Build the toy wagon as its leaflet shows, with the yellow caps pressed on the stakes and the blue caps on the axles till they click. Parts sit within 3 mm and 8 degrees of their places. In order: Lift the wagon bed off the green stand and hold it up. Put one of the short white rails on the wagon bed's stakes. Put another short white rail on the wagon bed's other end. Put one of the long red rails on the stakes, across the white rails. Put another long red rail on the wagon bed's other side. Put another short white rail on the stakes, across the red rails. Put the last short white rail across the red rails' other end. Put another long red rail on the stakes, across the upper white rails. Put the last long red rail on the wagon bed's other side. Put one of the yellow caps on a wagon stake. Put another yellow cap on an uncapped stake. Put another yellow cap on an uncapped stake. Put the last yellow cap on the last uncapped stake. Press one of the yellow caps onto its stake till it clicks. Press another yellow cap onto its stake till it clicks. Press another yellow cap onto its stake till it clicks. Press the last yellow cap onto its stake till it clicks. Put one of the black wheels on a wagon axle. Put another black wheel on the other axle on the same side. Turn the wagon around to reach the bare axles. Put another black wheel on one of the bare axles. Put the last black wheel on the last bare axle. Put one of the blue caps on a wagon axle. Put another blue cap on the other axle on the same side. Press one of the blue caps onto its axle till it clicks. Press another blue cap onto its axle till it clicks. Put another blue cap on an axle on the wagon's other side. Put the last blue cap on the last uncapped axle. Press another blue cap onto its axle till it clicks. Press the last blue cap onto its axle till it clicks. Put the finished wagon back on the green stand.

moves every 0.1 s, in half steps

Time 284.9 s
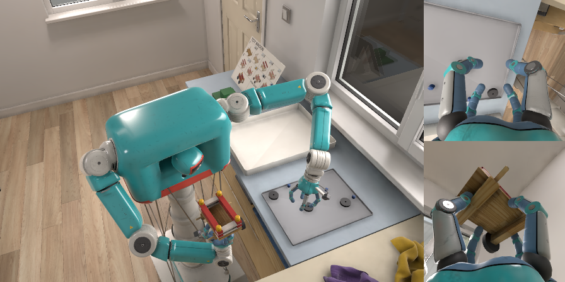C543 R492726398500400500548499412093t500447623i539500623m500553623r459500624e423756402 L576775451488599490475487404056t500535623i535500623m500465623r466500623e589685519

L565558569528490467500e503510493
L542560544517496479500e504518485
L518552519e505520482
L503532508e503516486
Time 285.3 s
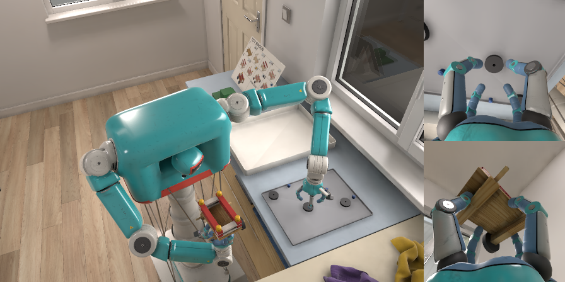C543 R492726398500400500548500412093t500447623i539500623m500553623r459500624e423755402 L584786459500600500477500403056t500535623i535500623m500465623r466500623e590688516

Le501506497
hold
hold
hold
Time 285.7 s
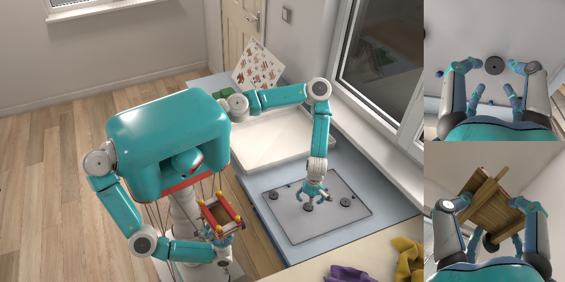C543 R492726398500400500548499412093t500447623i539500623m500553623r459500624e423756402 L584788459500600500477500403056t500535623i535500623m500465623r466500623e590689516

L500498500
L500508500
L500524500
L498532501
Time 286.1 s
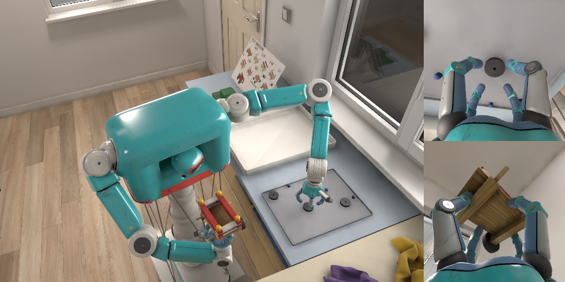C543 R492726398500400500548499412093t500447623i539500623m500553623r459500624e423756402 L584790459500600500477500403056t500535623i535500623m500465623r466500623e590690515

L498528501
L498522501
L500520500
L501514502
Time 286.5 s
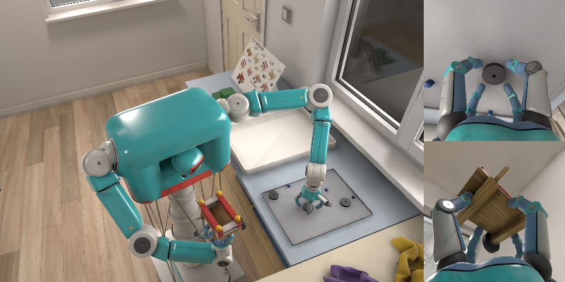C543 R492726398500400500548499412093t500447623i539500623m500553623r459500624e423756402 L584796459500600500477500403056t500535623i535500623m500465623r466500623e591694513

L499506503
hold
Lr499500501
hold
